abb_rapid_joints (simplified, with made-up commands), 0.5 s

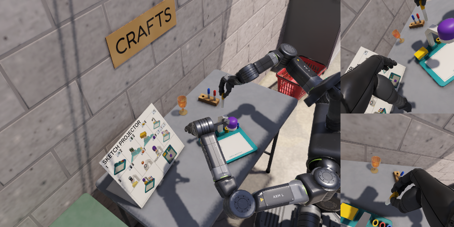R joints 118 40 -86 108 68 -102 110, 548 -177 247, 19 18 -97, 72 -70 2, 8, tips 15 33 124, 23 56 126, 6 56 125, -10 40 63, -20 38 55. L joints 104 41 -68 89 94 -78 -1, 564 143 241, 0 0 -100, -64 77 0, 96, tips 15 12 123, 21 -106 124, 4 -106 125, -13 -107 122, -28 -104 102. Torso joints 188. Base. Camera 239 937 1277, 35 -62 -70, -91 -40 -10
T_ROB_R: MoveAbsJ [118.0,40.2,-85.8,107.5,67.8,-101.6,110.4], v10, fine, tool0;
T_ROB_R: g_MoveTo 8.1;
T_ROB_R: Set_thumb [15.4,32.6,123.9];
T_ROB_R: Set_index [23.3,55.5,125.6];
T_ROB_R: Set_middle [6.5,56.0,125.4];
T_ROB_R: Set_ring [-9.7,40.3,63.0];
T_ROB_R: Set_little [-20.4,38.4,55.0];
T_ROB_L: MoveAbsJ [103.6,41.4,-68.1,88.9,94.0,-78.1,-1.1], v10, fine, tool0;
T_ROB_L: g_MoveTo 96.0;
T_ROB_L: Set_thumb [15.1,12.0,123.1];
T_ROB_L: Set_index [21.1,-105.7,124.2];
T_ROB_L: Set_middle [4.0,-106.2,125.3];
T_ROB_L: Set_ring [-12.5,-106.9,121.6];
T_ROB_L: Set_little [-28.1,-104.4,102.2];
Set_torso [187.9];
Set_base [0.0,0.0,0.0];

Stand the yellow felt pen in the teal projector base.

T_ROB_R: MoveAbsJ [110.5,37.7,-90.2,119.3,62.1,-101.0,124.6], v300, fine, tool0;
T_ROB_R: g_MoveTo 0.0;
T_ROB_R: Set_thumb [16.3,44.1,120.3];
T_ROB_R: Set_index [22.0,48.6,122.6];
T_ROB_R: Set_middle [6.1,50.0,122.6];
T_ROB_R: Set_ring [-9.8,40.4,63.1];
T_ROB_R: Set_little [-19.9,38.4,54.7];
T_ROB_L: MoveAbsJ [103.7,41.4,-68.0,89.0,94.0,-78.1,-1.0], v10, fine, tool0;
